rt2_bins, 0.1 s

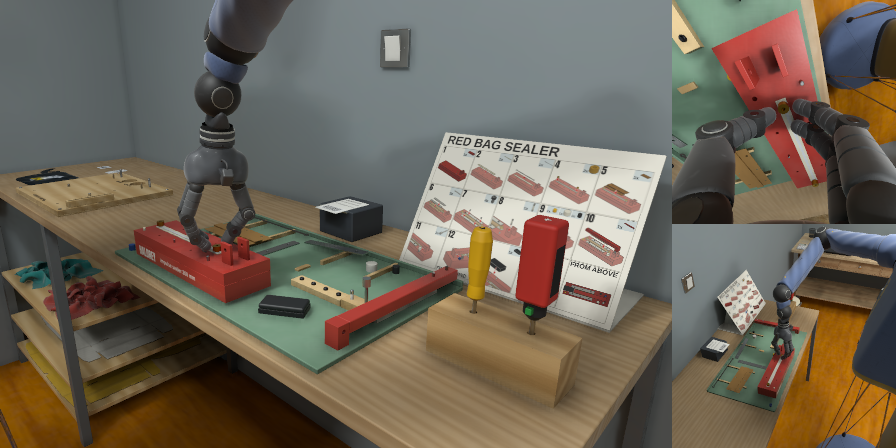R 578 -55 99, -4 13 -99, -97 21 7, 20, tips 0 -22 176, 15 20 178, -15 20 178. Camera 260 -917 406, 54 79 -30, 82 -57 0

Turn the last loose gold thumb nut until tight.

0 128 128 127 129 127 166 221 128 128 128 128 128 128 128 128 128
